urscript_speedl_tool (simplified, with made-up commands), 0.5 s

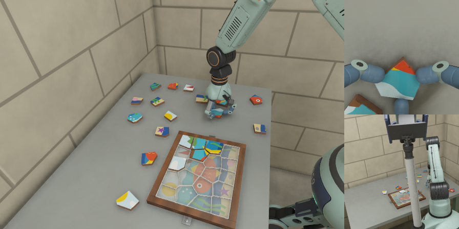R 151 572 686, 2 100 0, -97 2 22, 42, tips 0 -31 133, 24 13 132, -24 14 133. Base. Camera 580, -3 64 77, 100 5 0

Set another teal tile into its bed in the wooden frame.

speedl(in_tool([0.001, 0.000, -0.031, 0.00, 0.00, 0.00]), a=5)
rq_move(208)
set_thumb([0.000, 0.000, 0.000])
set_index([0.000, 0.000, 0.000])
set_middle([0.000, 0.000, 0.000])
set_base([0.000, 0.000, 0.000])
